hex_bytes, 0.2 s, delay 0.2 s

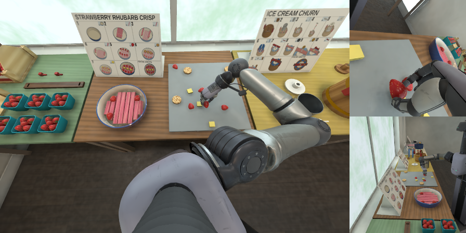R 157 515 296, 0 100 0, -92 0 -39, 15, tips 13 20 104, 13 57 105, 6 37 57, -8 35 50. Base. Head -26 67. Camera 580, 0 92 39, 100 0 0

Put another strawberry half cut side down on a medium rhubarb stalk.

7CAA467DF8077FF833FE9800800800800800800800800800800800800800800800800800
